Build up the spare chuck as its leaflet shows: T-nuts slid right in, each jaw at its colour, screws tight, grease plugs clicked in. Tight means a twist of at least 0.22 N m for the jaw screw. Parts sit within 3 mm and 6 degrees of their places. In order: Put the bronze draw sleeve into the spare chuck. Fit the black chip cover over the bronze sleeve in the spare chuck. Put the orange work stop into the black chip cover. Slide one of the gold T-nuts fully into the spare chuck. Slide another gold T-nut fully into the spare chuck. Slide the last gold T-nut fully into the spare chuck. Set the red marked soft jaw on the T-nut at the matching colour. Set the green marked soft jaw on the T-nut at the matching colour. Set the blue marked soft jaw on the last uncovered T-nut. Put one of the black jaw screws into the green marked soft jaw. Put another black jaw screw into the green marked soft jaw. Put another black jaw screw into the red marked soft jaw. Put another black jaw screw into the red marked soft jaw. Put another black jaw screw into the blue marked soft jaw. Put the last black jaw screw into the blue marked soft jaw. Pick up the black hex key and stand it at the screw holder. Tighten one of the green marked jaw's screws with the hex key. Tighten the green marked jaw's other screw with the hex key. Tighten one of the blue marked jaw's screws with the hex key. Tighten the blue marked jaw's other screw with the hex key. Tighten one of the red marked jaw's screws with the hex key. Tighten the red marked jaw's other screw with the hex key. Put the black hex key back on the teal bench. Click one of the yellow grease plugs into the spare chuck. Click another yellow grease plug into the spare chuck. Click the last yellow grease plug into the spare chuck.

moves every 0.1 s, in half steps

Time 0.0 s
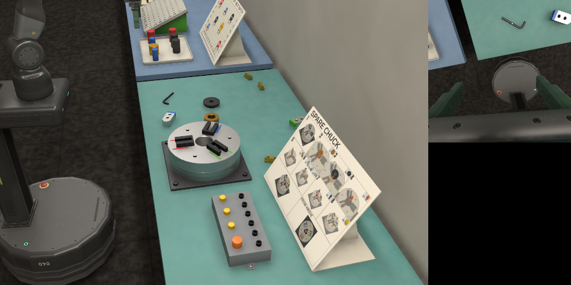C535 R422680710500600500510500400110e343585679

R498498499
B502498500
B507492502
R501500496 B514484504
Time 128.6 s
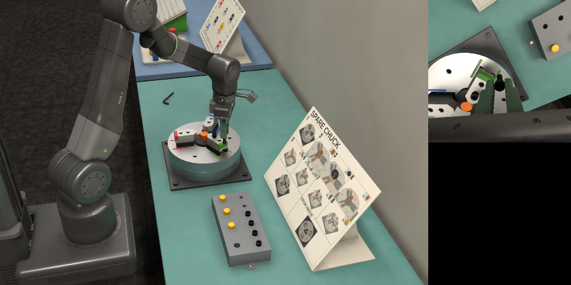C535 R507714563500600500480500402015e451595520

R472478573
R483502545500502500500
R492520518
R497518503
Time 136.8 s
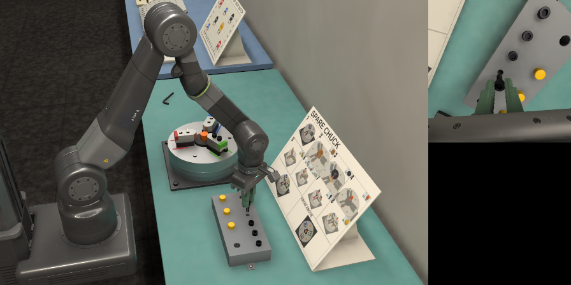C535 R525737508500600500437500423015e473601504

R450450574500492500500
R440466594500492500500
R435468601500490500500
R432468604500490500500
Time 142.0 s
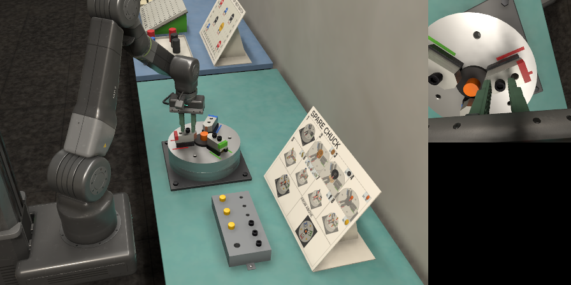C535 R478727584500600501401499511022e439599535

hold
hold
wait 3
R501490498
R501474498
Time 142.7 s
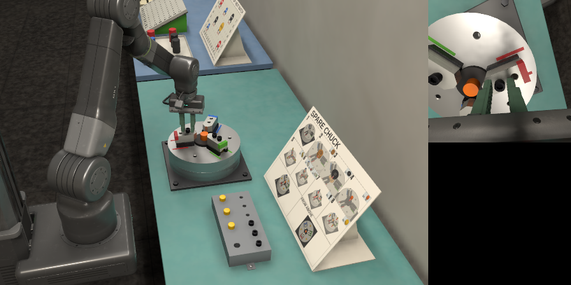C535 R478726584500600501401500511022e439599534

R508464484500496500500
R519468462500488500500
R536484434500480500506
R551502409500472500500
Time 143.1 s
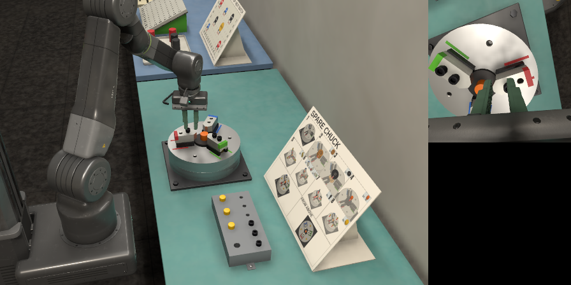C535 R482720576500600501400500503022e439595527

R560516395501466498500
R561520392499464497500
R563520392498464499500
R563520390498464499500
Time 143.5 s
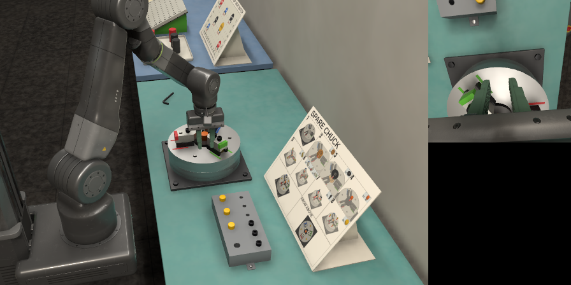C535 R495724554500600501403500477028e447594519

R562520388500464500500
R562520390500464500500
R562520390499466497500
R563520390499466497500
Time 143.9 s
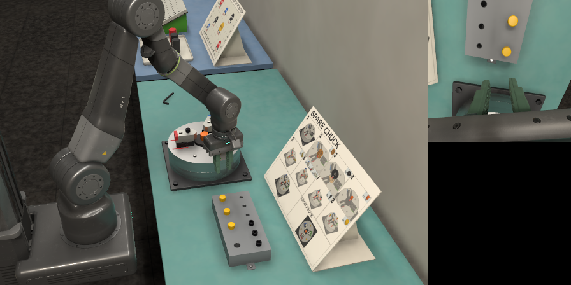C535 R509729530500600501412500452028e458595512

R563520390498464499500
R563520392498464499500
R557522397498466499500
R555526404499468497500
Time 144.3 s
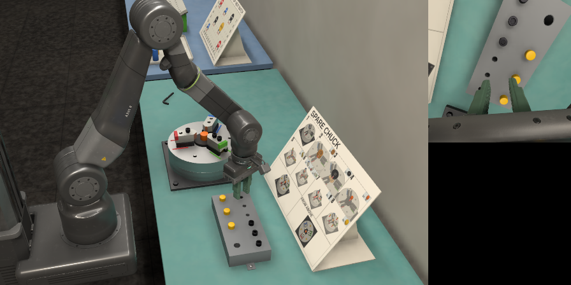C535 R522733507499600501428500431028e470598502

R540532429499476497500
R521534463498488499500
R506528487
hold
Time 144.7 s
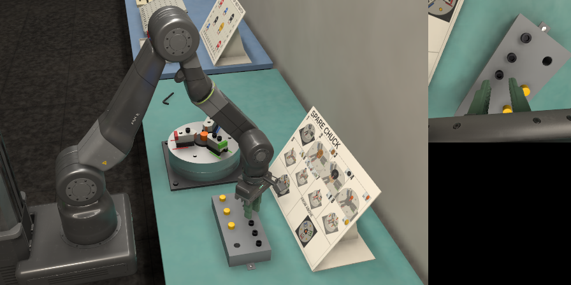C535 R528740497499600500436500423028e478603499

hold
hold
hold
hold
R499500502
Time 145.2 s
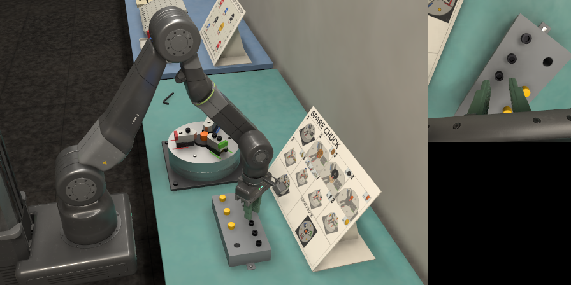C535 R528741497500600500436500423028e478603499

hold
R497500501
hold
hold
R498508499
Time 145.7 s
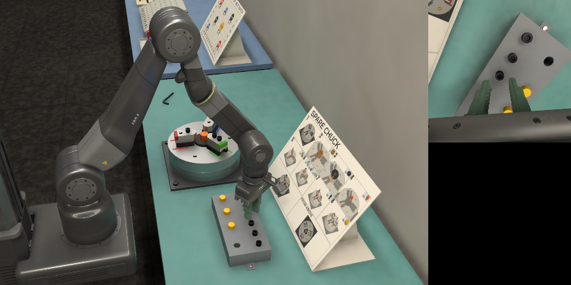C535 R528741497500600500436500423028e478604499

R498520499
R498530499
R498534499
R498530499
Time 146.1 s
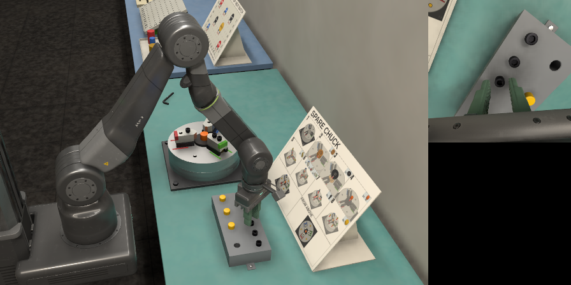C535 R528748497499600500436500423028e483607501

R498522499
R498512499
hold
hold
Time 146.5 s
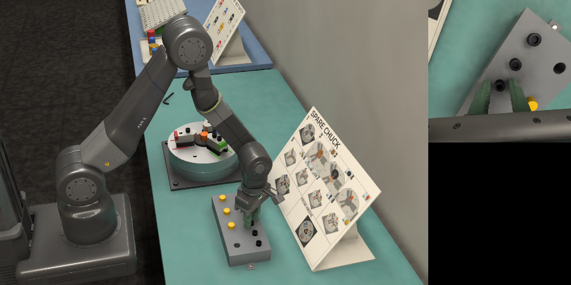C535 R528750497500600500436500423028e485609501

R498498499501500498472
hold
hold
hold
